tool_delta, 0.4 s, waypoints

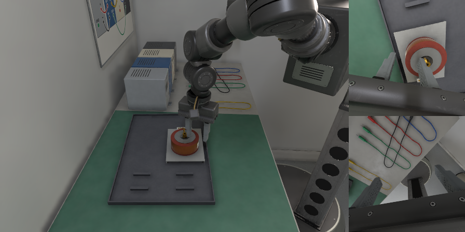R 278 291 1167, 0 100 0, 69 0 73, 110. L 61 480 600, 0 100 0, -90 0 44, 46. Base. Camera 565, -1 56 83, 100 3 0

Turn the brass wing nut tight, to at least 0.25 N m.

R500499500500500500500 L505530500500500483500 B500500500
